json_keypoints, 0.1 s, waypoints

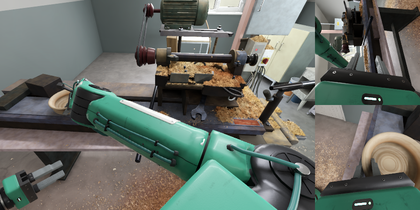R 890 -57 42, 45 58 -68, 88 -41 23, 23. L 520 44 79, 13 -97 -21, 12 23 -97, 52. Camera 122 -54 558, 59 -50 -63, -65 -76 0
{"right": {"points": [836.1, -126.7, 123.8, 871.2, -48.5, 37.1, 909.3, -66.5, 47.1]}, "left": {"points": [504.9, 160.2, 104.5, 524.7, 52.0, 44.5, 515.9, 35.8, 114.1]}}

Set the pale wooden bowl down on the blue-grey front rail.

{"right": {"points": [836.1, -126.5, 117.8, 881.5, -53.1, 33.8, 899.1, -61.4, 38.4]}, "left": {"points": [504.2, 160.4, 104.9, 523.9, 52.2, 44.8, 515.2, 35.9, 114.4]}}
